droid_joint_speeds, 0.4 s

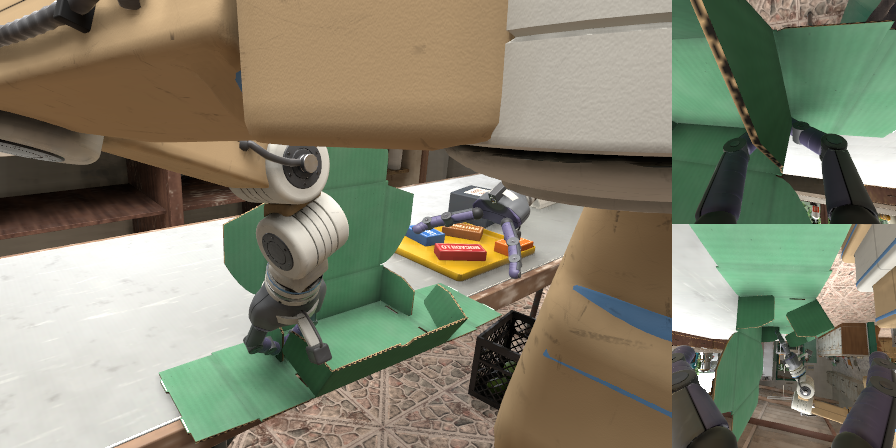R joints 85 60 -112 101 -20 31 -36, 392 -187 907, 7 84 -54, -100 9 0, 126, tips 0 -101 127, 0 101 130. L joints 86 22 -112 108 -51 -39 72, 438 112 829, 48 -20 -85, 13 98 -15, 0, tips 0 6 145, 0 -8 146. Torso joints 495. Base. Camera -18 402 1183, 73 -60 -32, -63 -78 4

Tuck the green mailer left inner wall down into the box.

[-0.17, -0.17, 0.00, -0.15, 0.11, -0.04, -0.05, 0.00, 0.000, 0.000, 0.000, 0.000, 0.000, 0.000, 0.00, 0.00, 0.00, 0.00, 0.00, 0.00, 0.00, 1.00, 0.000, 0.000, 0.000, 0.000, 0.000, 0.000, 0.000, 0.000, 0.000, 0.000]
